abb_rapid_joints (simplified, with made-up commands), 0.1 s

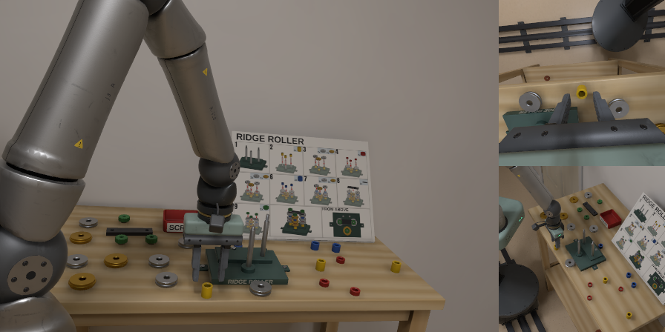R joints 12 16 10 132 -5 32 -45, 404 -23 889, 0 0 -100, -72 69 0, 40. Torso joints 493. Base. Camera -213 -494 1319, 81 53 -25, 57 -81 12
MoveAbsJ [12.1,16.3,9.5,131.9,-5.3,32.1,-44.8], v10, fine, tool0;
g_MoveTo 39.7;
Set_torso [493.2];
Set_base [0.0,0.0,0.0];

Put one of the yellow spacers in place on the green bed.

MoveAbsJ [11.7,18.4,9.0,132.4,-6.0,29.5,-44.0], v100, fine, tool0;
Set_base [0.1,0.0,0.0];
